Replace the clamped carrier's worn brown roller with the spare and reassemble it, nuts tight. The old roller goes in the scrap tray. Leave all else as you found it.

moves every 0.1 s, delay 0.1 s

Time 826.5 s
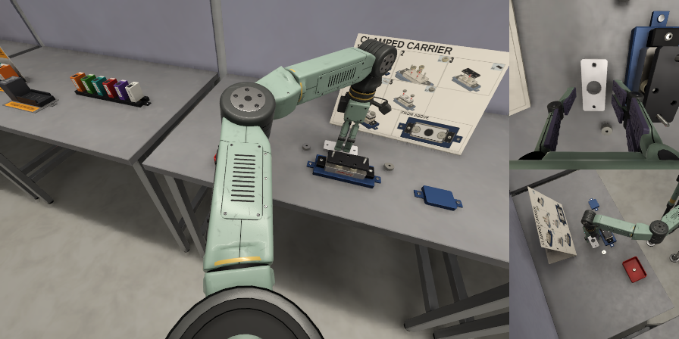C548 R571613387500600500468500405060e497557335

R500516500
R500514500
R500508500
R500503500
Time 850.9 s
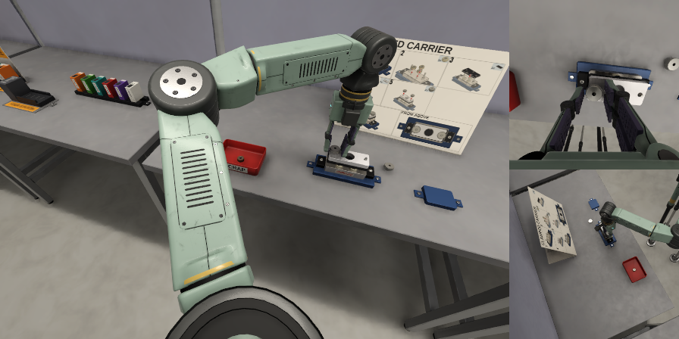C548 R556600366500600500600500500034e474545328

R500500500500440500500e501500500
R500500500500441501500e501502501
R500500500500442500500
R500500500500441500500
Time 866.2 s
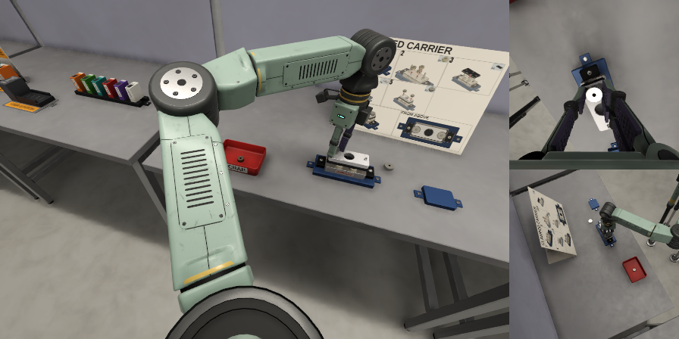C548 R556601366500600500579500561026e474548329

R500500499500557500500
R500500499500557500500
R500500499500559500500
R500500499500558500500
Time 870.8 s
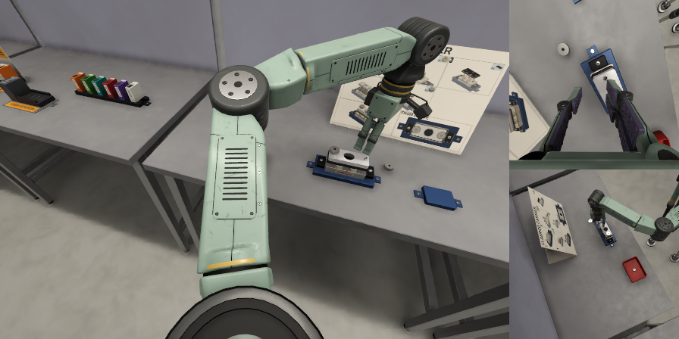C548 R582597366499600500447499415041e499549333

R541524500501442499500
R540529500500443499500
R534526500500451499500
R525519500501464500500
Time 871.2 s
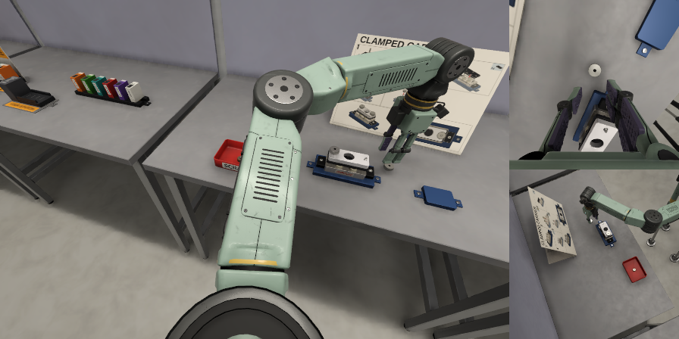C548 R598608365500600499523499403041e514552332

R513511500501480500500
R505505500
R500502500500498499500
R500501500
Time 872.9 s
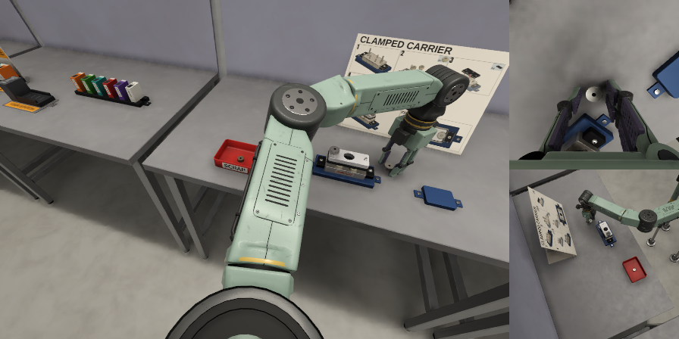C548 R602618366500600500541500409040e517556333

hold
hold
hold
hold
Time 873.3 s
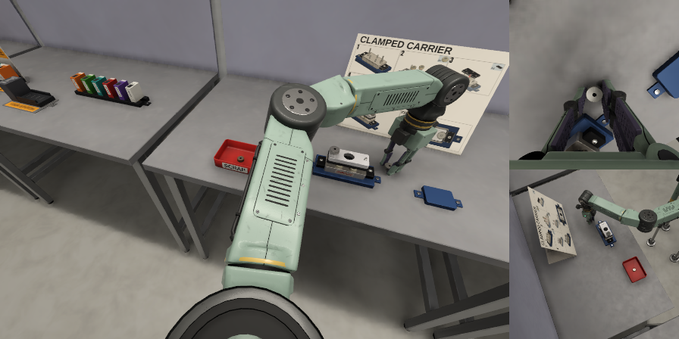C548 R602618366500600500541500409026e517557333

hold
hold
hold
hold
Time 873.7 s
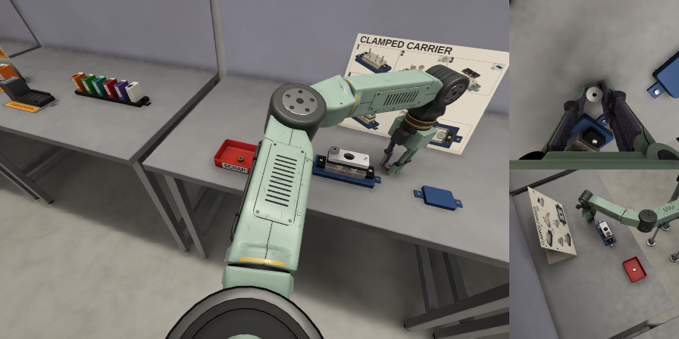C548 R602618366500600500541500409026e517557333

R500496500
R500490500500499500500
R497480499500491500500e498485496
R493471498500479500500
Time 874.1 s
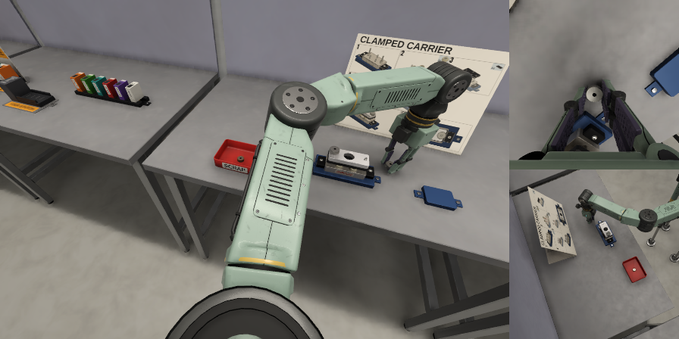C548 R601614365500600500545500411025e517554332

R487463497500463500500
R483461495500450500500
R481471495500444500500e482484498
R481482494499442500500e481494501
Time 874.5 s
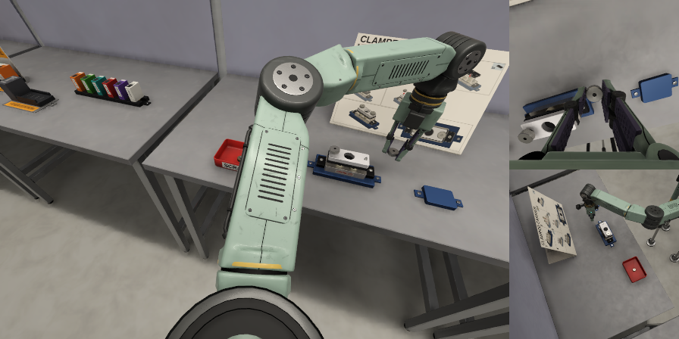C548 R595599364501600501591500458025e511544330

R480493495499441500500e480501503
R480498495499441501500e481501502
R480500495499440501500e480503502
R481500495500441500500e479498500
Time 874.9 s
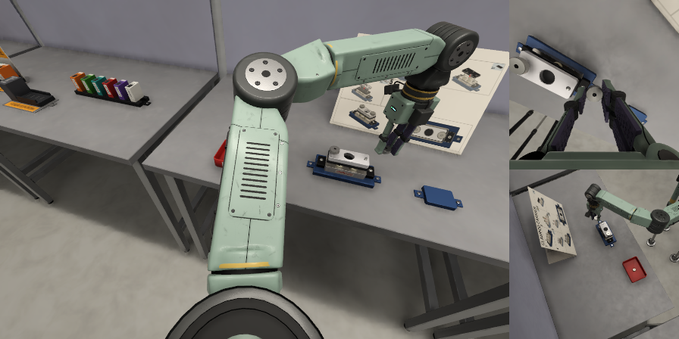C548 R586597361500600500591500542025e502544331

R481501494500442500500e478502501
R481502494499444500500e480500500
R483503495499451500500e483495497
R487502497500461500500e488492496
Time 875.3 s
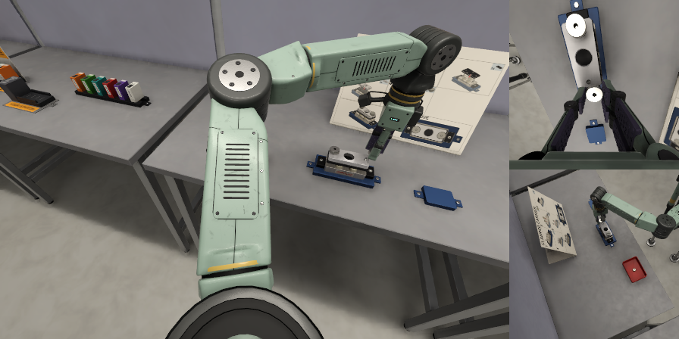C548 R579598359500600500533500595025e493543331

R492500498500476500500
R497500499499490500500
hold
R500500500500499500500
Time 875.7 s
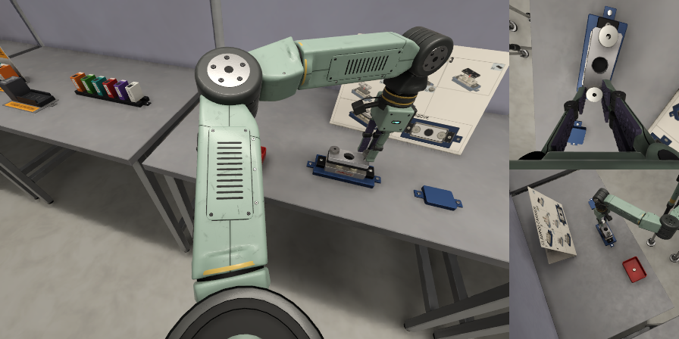C548 R576599358500600500511500599025e491542330

hold
hold
hold
R500503500
R500505500
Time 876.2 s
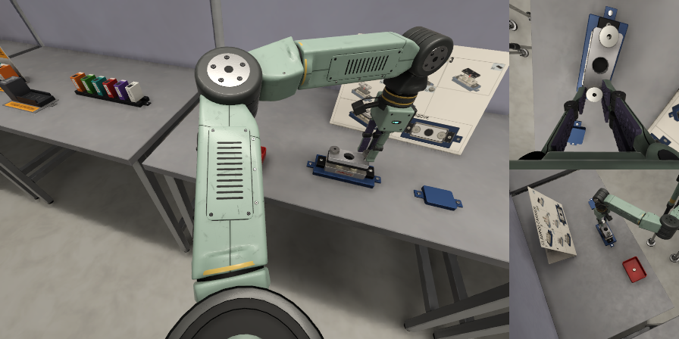C548 R576598358500600500510500599025e491542330

R500505500
R500504500
R500503500
hold
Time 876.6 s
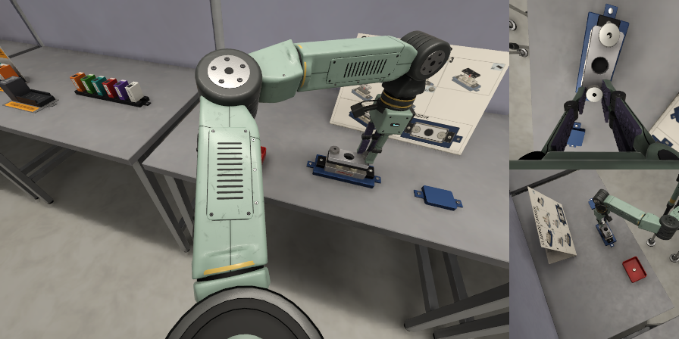C548 R577600359500600500510500599026e491542330

hold
R500502500500516500500
R500501500500533500500
R500501500500546500500
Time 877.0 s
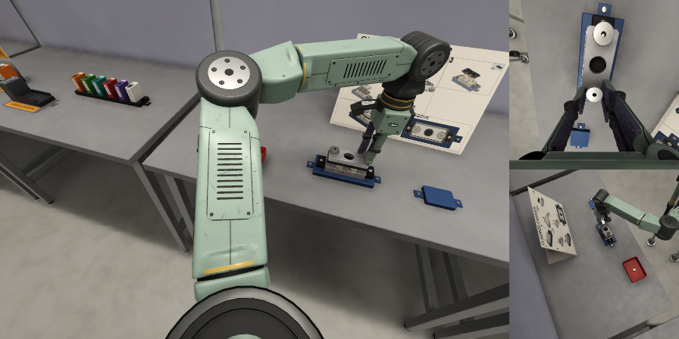C548 R577600359500600500533500595026e491544331

R500501500500554500500
R500501500500558500500
R500501500500560500500
R500501500500560500500
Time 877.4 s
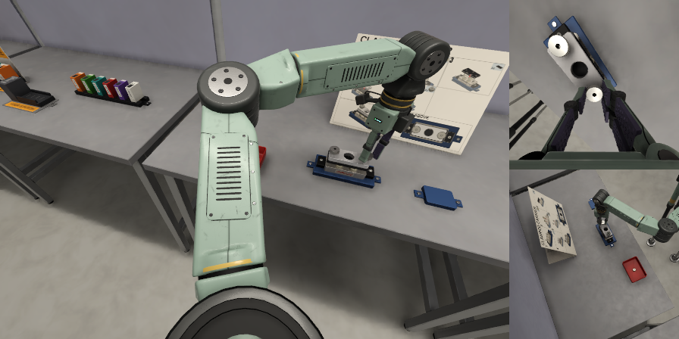C548 R577600359500600500591500541025e491548333

R500501500500560500500
R500501500500560500500
R500501500500559500500
R500501500500559500500
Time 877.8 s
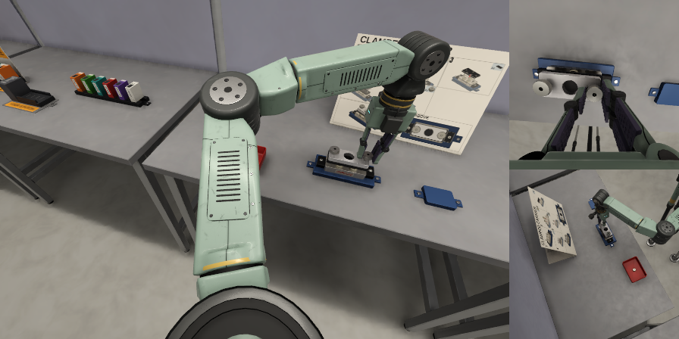C548 R577600359500600500590500457025e491553334

R500501499500558500500
R500501499500559500500e501513503
R500501499500559500500
R500501499500561500500e500499500
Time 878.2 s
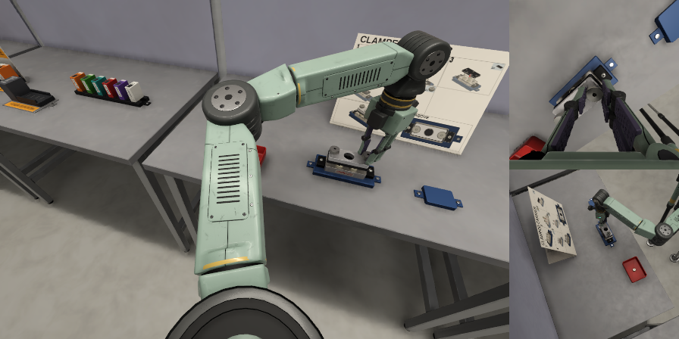C548 R577600359500600500527500404025e491557335

R500501499500560500500
R500501499500560500500
R500501499500559500500
R499501499500560500500e499496499
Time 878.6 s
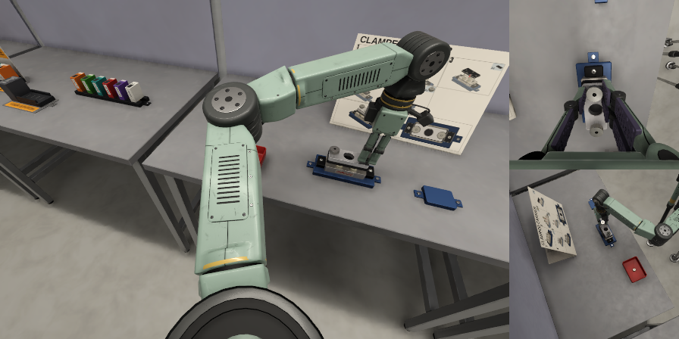C548 R577600359500600500444500417025e491558335

R499501499500560500500e497493498
R499501500500559500500
R499501500500560500500
R499501500500559500500e499501500
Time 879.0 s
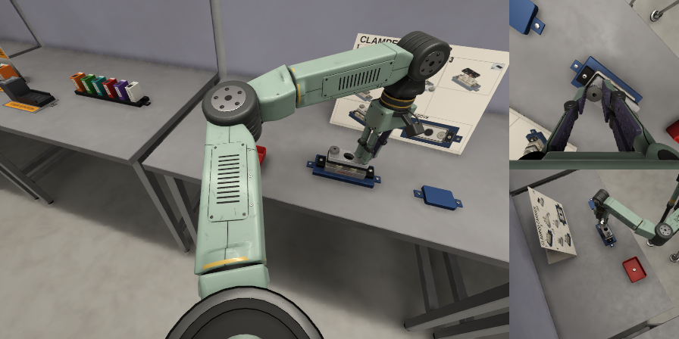C548 R577600359500600500401500488025e491557335

R499501500500561500500e500494499
R499501500500559500500
R499501500500556500500
R499501500500545500500
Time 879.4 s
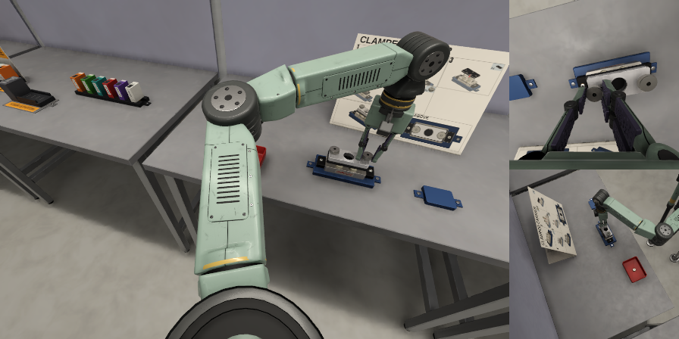C548 R577601359500600500426500568025e491557335

R499501500500529500510
R499501500500515500508
R500501500500505500500
hold
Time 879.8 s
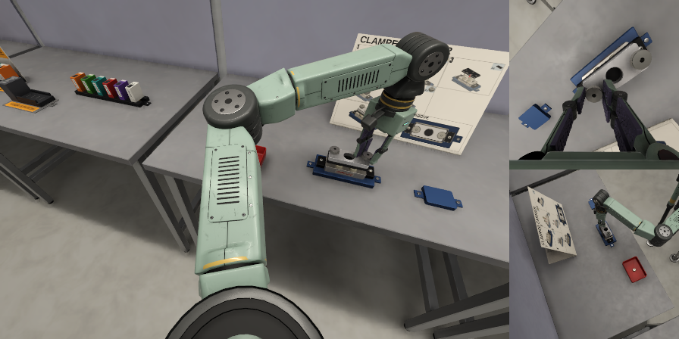C548 R576601359500600500447500585034e491558335

R500500500500497500500
R500500500500482500500
R500499500500464500500
R500499500500451500500
